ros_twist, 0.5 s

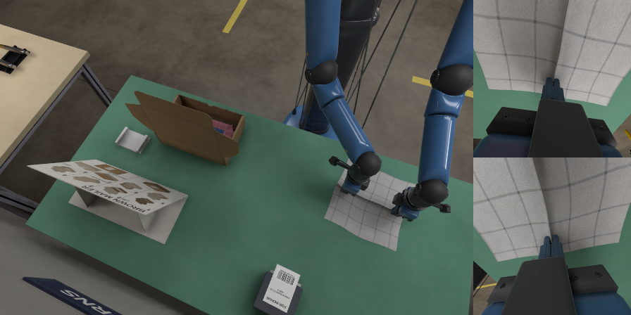R 475 -66 813, 0 0 -100, 86 -50 0, 5. L 567 93 813, 0 0 -100, -87 50 0, 2. Base. Camera 816 -421 1850, -43 -4 -90, 3 100 -5

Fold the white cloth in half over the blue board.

right_twist: {linear: {x: -0.001, y: 0.002, z: 0.066}, angular: {x: -0.05, y: -0.11, z: -0.01}}
right_gripper: {position: 0.000}
left_twist: {linear: {x: -0.002, y: 0.001, z: 0.066}, angular: {x: -0.06, y: -0.10, z: 0.00}}
left_gripper: {position: 0.000}
cmd_vel: {linear: {x: 0.000, y: 0.000}, angular: {z: 0.000}}
